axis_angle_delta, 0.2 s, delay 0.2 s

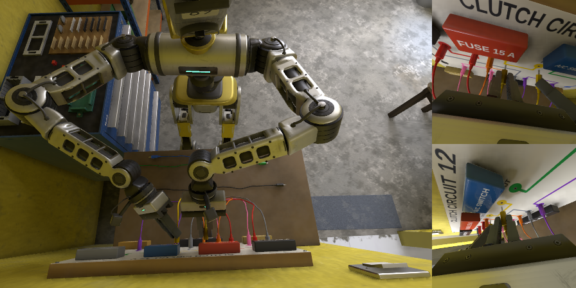R 572 -50 317, 67 58 -45, 4 -64 -77, 12. L 567 36 319, 71 4 -71, 6 -100 0, 12. Base. Camera 552 64 952, -36 -1 -93, -2 100 0

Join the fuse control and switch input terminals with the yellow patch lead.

right position: 1.2 0.0 -0.1; gripper: 0.0
left position: 1.6 0.1 -0.1; rotation: -0.03 -0.10 0.99 0.5; gripper: 0.0
base: 0.0 0.0 0.0
